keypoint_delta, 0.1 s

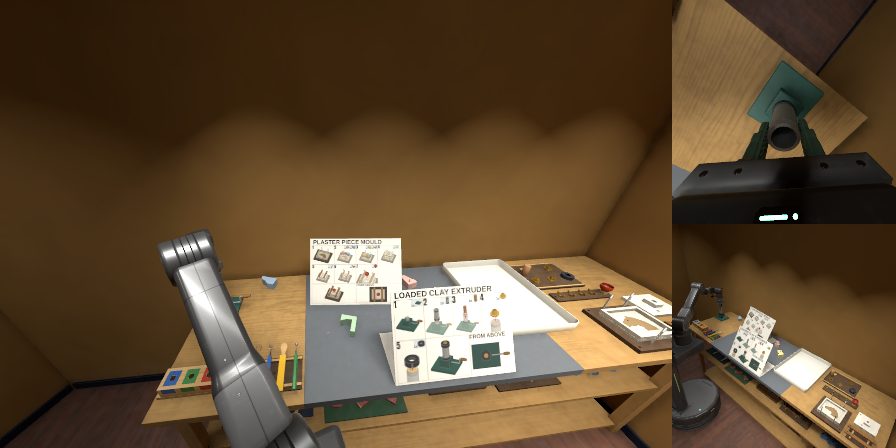R -501 658 715, 0 100 -1, -73 1 68, 40. Base. Camera 796, 0 45 89, 100 0 0

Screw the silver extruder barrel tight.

R500500500492500506509500493 B500500500
